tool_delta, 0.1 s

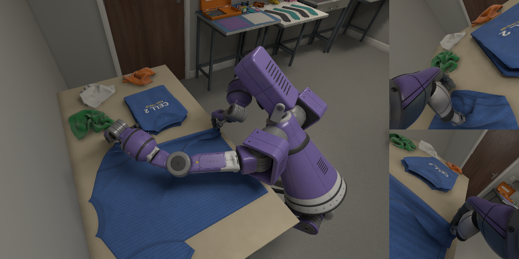R 126 835 804, -3 100 5, -48 -6 87, 0, tips 14 44 121, 19 59 125, 5 58 124, -12 54 122. L -364 867 713, -1 100 1, 71 1 -71, 68, tips 15 -5 124, 21 -88 126, 4 -88 125, -13 -89 122. Base. Camera 1697, 1 73 69, 100 -2 0

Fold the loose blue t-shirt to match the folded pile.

R500500500t506528484i501479491m500491496r500500500 L500500508500500500500t500500500i500500500m500500500r500500500
